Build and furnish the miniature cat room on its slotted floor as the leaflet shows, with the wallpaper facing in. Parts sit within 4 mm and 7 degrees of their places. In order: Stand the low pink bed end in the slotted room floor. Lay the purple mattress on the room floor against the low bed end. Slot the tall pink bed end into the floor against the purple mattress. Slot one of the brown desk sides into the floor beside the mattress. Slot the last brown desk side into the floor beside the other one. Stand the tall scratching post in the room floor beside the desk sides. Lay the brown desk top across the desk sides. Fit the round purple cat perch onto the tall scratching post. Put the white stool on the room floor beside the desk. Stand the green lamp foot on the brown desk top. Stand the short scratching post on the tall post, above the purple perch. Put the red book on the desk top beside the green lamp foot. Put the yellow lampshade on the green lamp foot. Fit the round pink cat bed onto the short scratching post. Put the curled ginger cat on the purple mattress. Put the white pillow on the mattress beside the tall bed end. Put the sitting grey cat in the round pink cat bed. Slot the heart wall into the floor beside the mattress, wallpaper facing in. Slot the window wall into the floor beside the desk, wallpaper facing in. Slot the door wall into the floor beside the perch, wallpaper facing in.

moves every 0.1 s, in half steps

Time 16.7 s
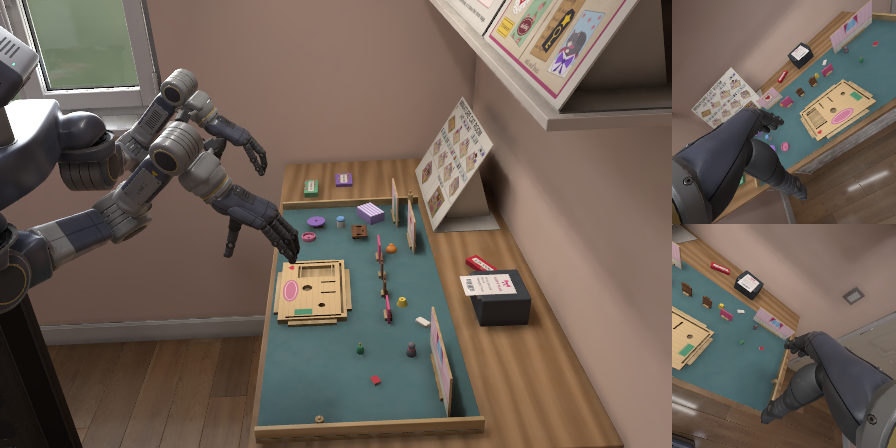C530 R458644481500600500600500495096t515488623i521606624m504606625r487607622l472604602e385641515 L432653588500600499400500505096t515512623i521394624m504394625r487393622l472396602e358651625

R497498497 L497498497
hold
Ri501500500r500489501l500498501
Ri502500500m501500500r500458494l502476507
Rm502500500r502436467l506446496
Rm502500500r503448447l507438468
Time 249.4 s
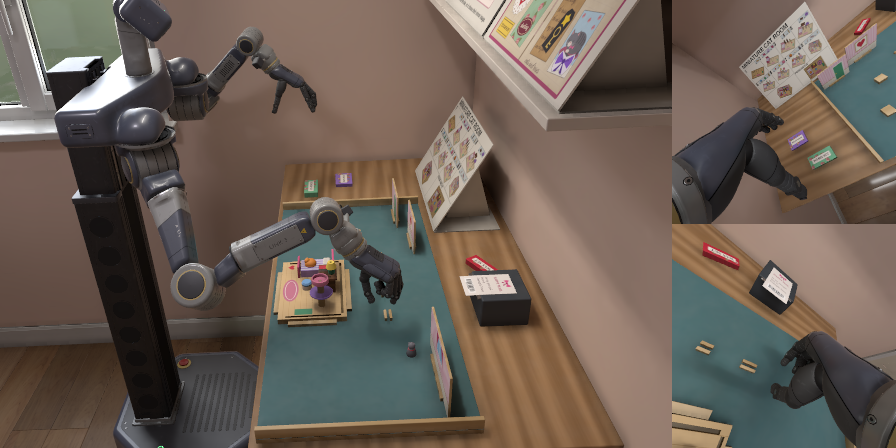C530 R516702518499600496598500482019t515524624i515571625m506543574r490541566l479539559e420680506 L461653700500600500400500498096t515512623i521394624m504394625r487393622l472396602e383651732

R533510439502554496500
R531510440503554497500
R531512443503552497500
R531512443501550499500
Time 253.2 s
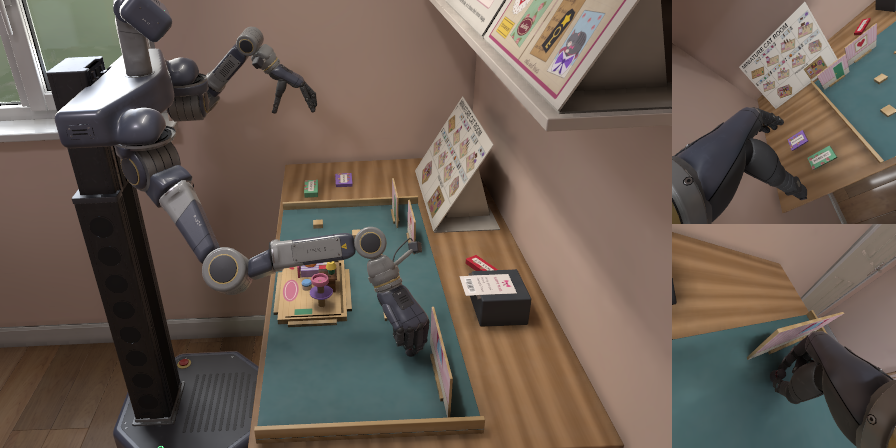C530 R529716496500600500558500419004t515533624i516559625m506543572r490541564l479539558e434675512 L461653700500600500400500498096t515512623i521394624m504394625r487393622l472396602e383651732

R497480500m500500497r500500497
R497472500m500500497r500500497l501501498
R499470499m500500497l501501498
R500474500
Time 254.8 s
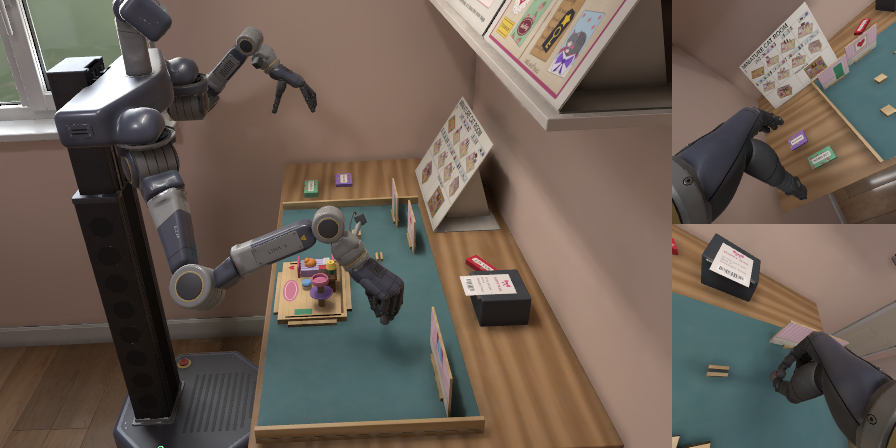C530 R516703507501600501592500460003t515533624i516559626m506544566r490541559l479541553e419680506 L461653700500600500400500498096t515512623i521394624m504394625r487393622l472396602e383651732

R454478539504444499500e461510488
R454478539504444499500e465506489
R454478539501444499500e469502491
R454478539501444499500
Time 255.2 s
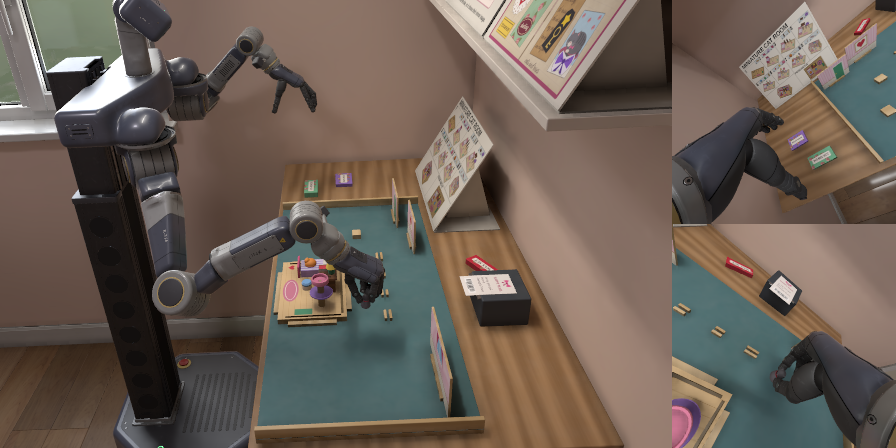C530 R505698517501600502600499506003t515533624i516559626m506544566r490541559l479541553e411682503 L461652700500600500400500498096t515512623i521394624m504394625r487393622l472396602e383651732

R452478540504444499500
R451478538504444499500
R452478537503444497500
R454478539501444499500
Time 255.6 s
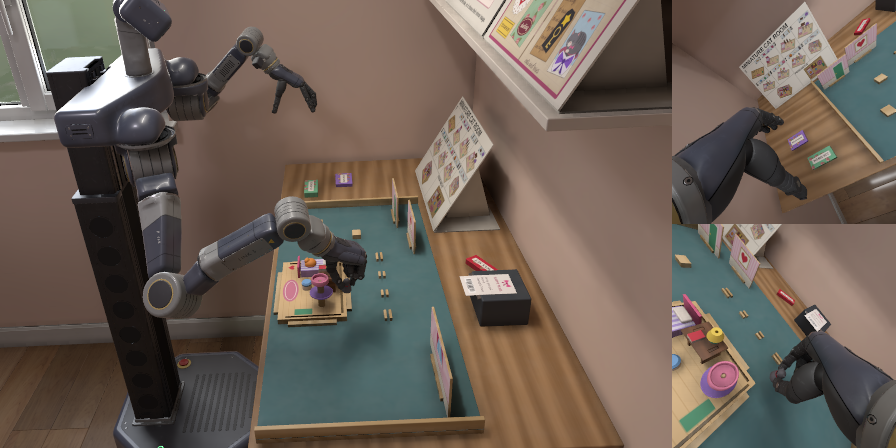C530 R495693526502600504589496546003t515533624i516559626m506544566r490541559l479541553e407682502 L461653700500600500400500498096t515512623i521394624m504394625r487393622l472396602e383651732

R454478539501444499500
R454480539501444499500e502486487
R455480537503444497500e505486487
R457484536503448497500e506490492
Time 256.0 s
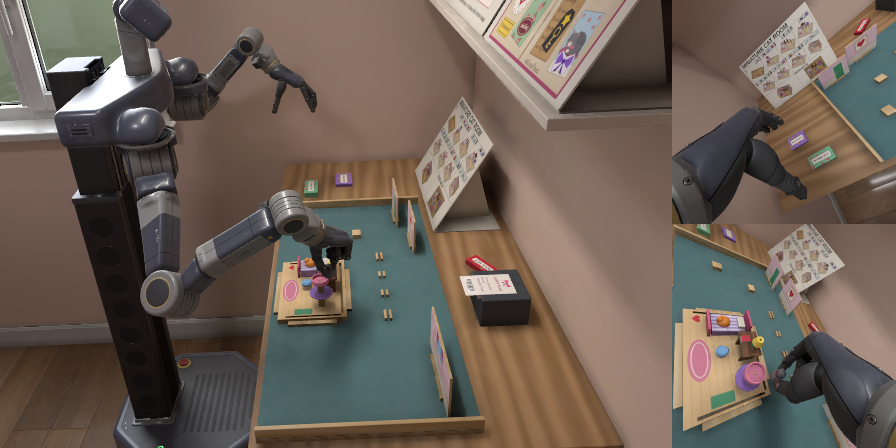C530 R485689534502600506562494578003t515533624i516559626m506544566r490541559l479541553e406680500 L461653700500600500400500498096t515512623i521394624m504394625r487393622l472396602e383651732

R464494529501458499500
R474504519500470500500
R486510511501484501500
R493510504
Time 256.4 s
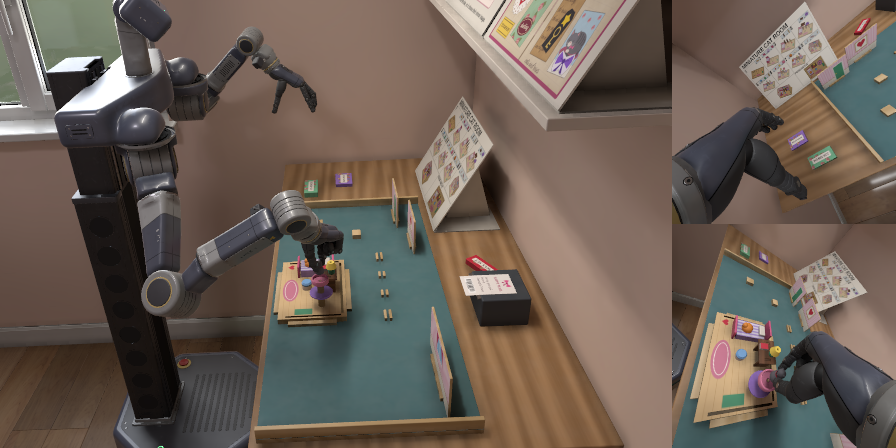C530 R481690538501600506546494589003t515533624i516559626m506544566r490541559l479541553e407680500 L461653700500600500400500498096t515512623i521394624m504394625r487393622l472396602e383651732

hold
hold
hold
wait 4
R500508500499500499500
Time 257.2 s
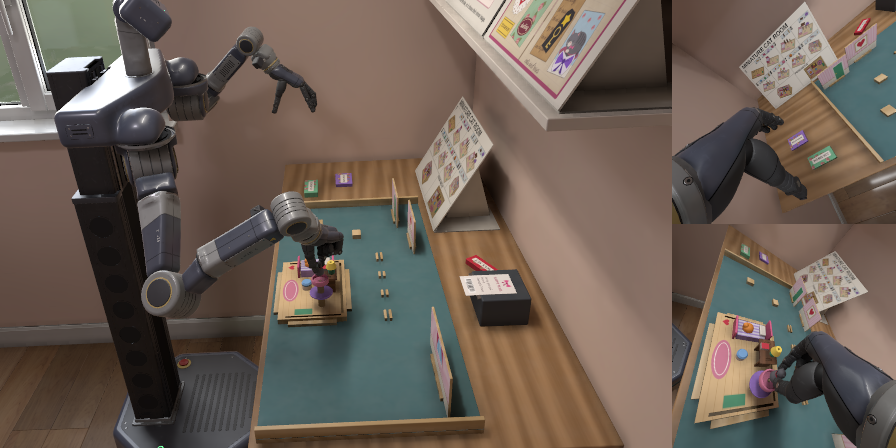C530 R481690538501600507546494588003t515533624i516559626m506544566r490541559l479541553e407680501 L461653700500600500400500498096t515512623i521394624m504394625r487393622l472396602e383651732

R500516500
R499518499497500500500
R499518499
R497514500499500499500
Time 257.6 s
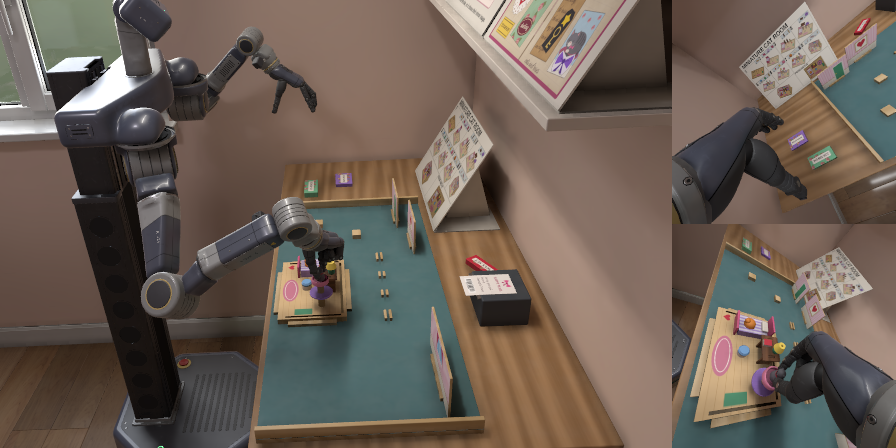C530 R481695538501600505546495589003t515533624i516559626m506544566r490541559l479541553e406682502 L461653700500600500400500498096t515512623i521394624m504394625r487393622l472396602e383651732

R497508500
R499504499
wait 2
Rt501504499i501495498
Rt500501500i500498500
Rt500499500i500501500
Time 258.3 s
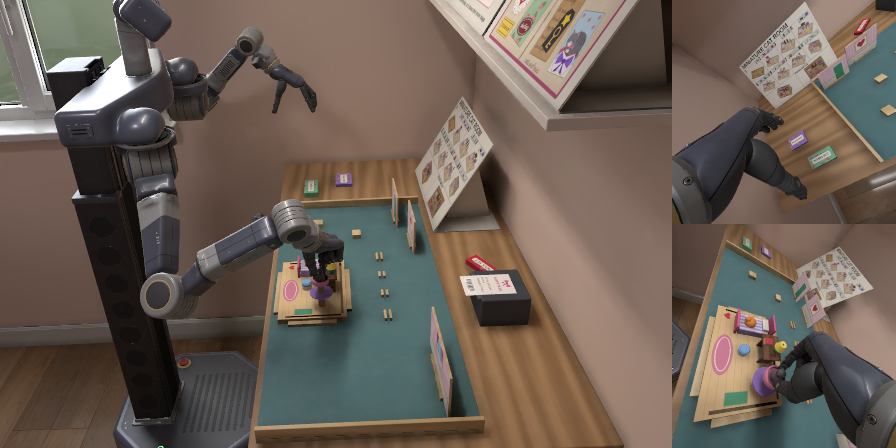C530 R481695538502600505546495589004t515532624i516559626m506544566r490541559l479541553e405683502 L461653700500600500400500498096t515512623i521394624m504394625r487393622l472396602e383651732

Rt500498500i500502500
Rt500497500i500503500
Rt500496500i499505500
Rt500492500i499509500m500500502r500500502l500499502
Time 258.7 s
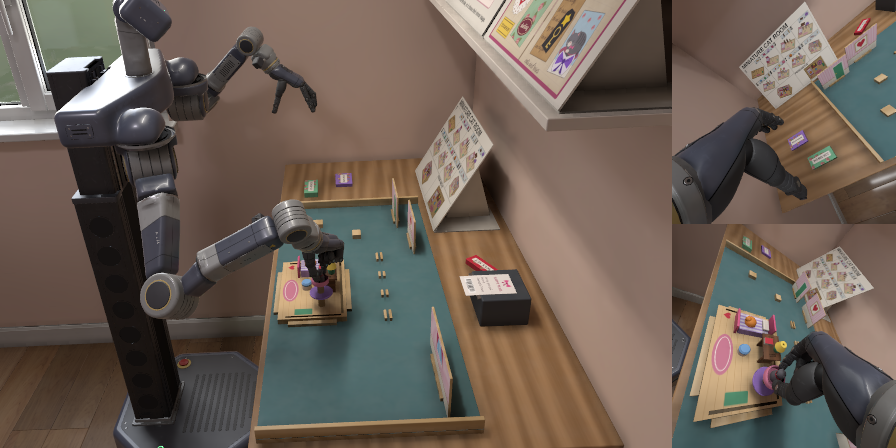C530 R481696538502600505546495589010t515529624i515563626m506544566r490541559l479541553e405683502 L461653700500600500400500498096t515512623i521394624m504394625r487393622l472396602e383651732

Rt500494500r500500503
Rm500500502r500500504
Rt500500501i500501500m500500502r500501503l500500502
R497496500m500500502r500500502
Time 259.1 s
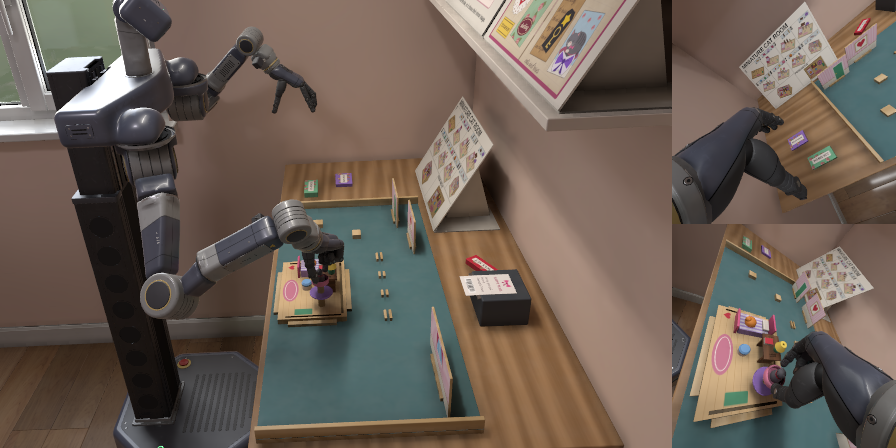C530 R481696538502600505546495589018t515524625i515569626m507544569r490542563l478540556e405683502 L461653700500600500400500498096t515512623i521394624m504394625r487393622l472396602e383651732

R497486500t500501500m500500502r500500502l500500502
R499474499m500500502
R499468499m500500502r500500502l500500502
R497468500m500500502r500499501
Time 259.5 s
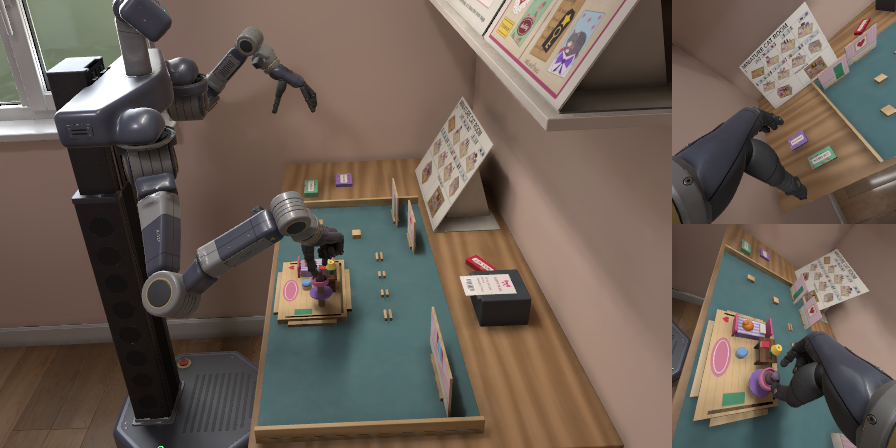C530 R481690538502600505546495589017t515525624i515569626m507543571r490541565l478540558e407681501 L461653700500600500400500498096t515512623i521394624m504394625r487393622l472396602e383651732

R499480501m500500502r500499501l501500501
R499492501m500500502
Rm500500502l501499501
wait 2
Rt500496501i500505501m499500505
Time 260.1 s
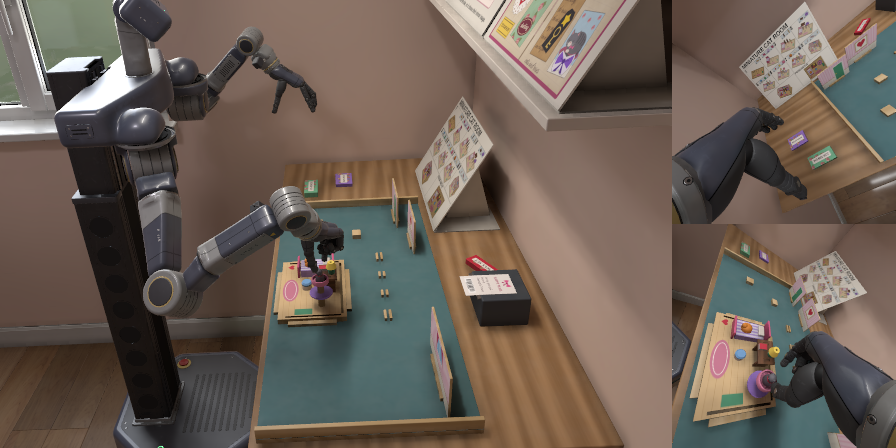C530 R481688538502600505546495589017t515525624i515569626m507543574r490540566l479539560e408680500 L461653700500600500400500498096t515512623i521394624m504394625r487393622l472396602e383651732

Rt500485502i502516502m498505523
Rt500472501i504527501m498527544
Rt500469498i507527499m500551545
Rt500477496i505520496m501550528
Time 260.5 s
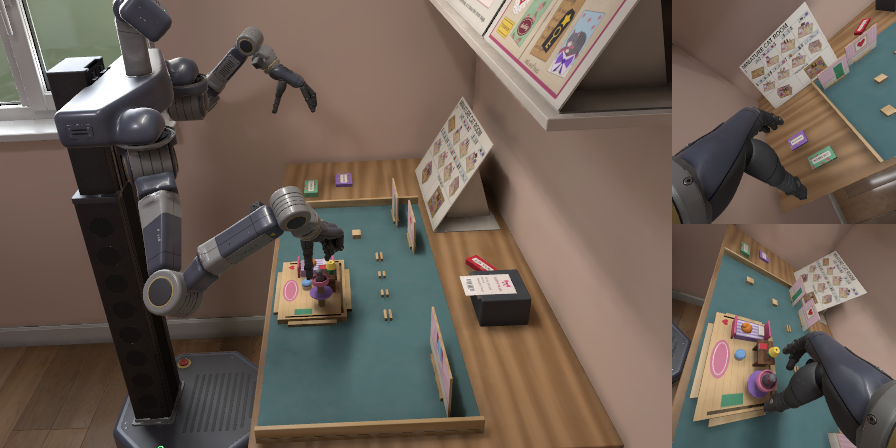C530 R481688538502600505546495589078t515496625i520598627m505578623r490540566l479539560e408680500 L461653700500600500400500498096t515512623i521394624m504394625r487393622l472396602e383651732

Rt500488497i505511497m501535507
Rm501520500
hold
hold
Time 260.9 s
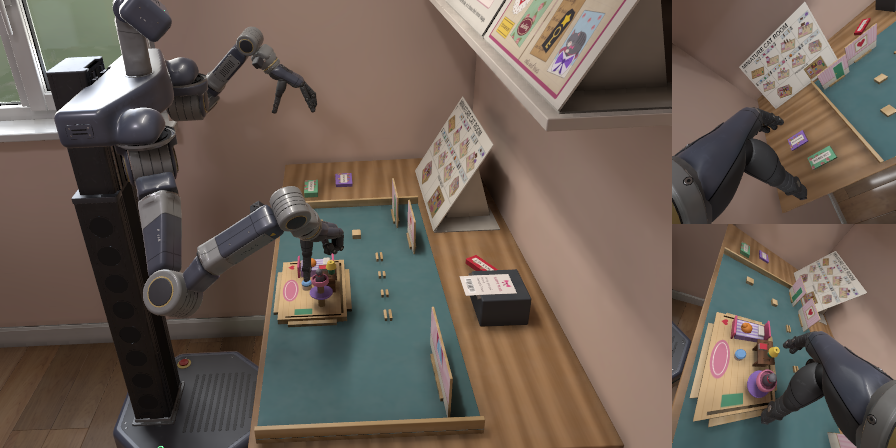C530 R481688538502600505546495589096t515488623i524606624m506606625r490540566l479539560e408680500 L461653700500600500400500498096t515512623i521394624m504394625r487393622l472396602e383651732

R504492507500504500500t500504501i500495501m500495500
R514484517500508500500t500512501i500488501m500488499
R530482537500516500500t500513501i500487501m500489500e530486499
R545488556500526503500t500513500i500489500m500488500e542486504
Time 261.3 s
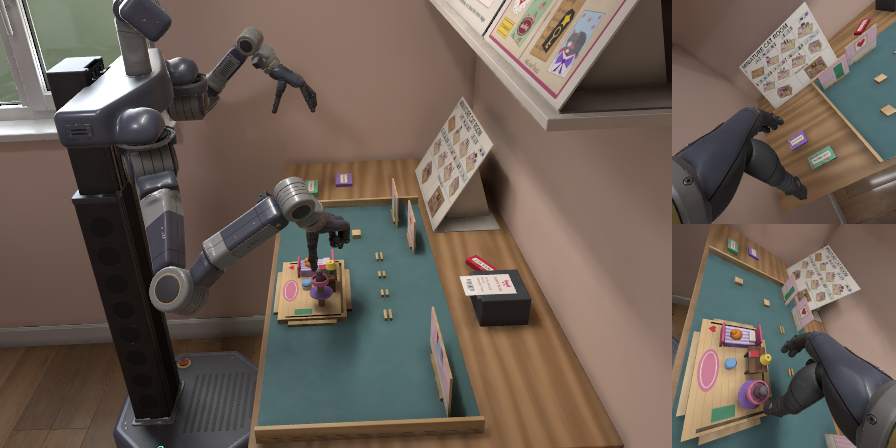C530 R486686544502600505554495584080t515500624i524593626m506595625r490540566l479539560e411678500 L461652700500600500400500498096t515512623i521394624m504394625r487393622l472396602e383651732

R556496571500532503500t500512500i500489500m500487500e552490514
R562500576499534501500t500513500i500489500m500488500e558490520
R563502578499534501500t500514500i500489500m500488500
R563504578500536500500t500512500i500488500m500488500
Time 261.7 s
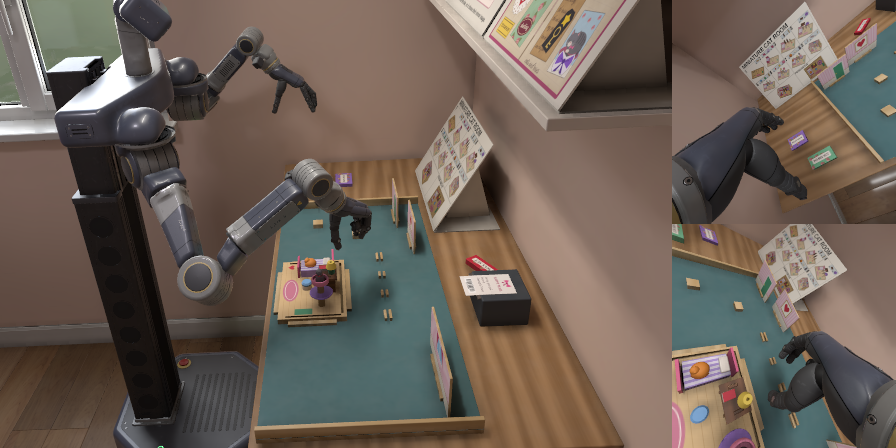C530 R500686561500600503573498568050t515515624i524580626m506580625r490540566l479539560e424675504 L461653700500600500400500498096t515512623i521394624m504394625r487393622l472396602e383651732

R563504578499536499500t500510500i500488500m500488500
R563502578499536499500t500509500i500487500m500488500
R563502578499536499500t500509500i500494500m500490500
R563504578500536500500t500508500i500494500m500495500e571472557
